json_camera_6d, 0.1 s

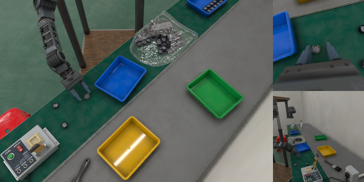R -277 18 1150, 49 77 41, -69 63 -34, 52. Camera 1052, 0 -48 -88
{"arm": {"position": [-0.277, 0.018, 1.150], "rotation": [0.525, 0.119, -0.843, -0.695, 0.632, -0.344], "gripper": 0.052}}

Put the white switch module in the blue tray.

{"arm": {"position": [-0.266, 0.019, 1.154], "rotation": [0.525, 0.119, -0.843, -0.695, 0.632, -0.344], "gripper": 0.052}}
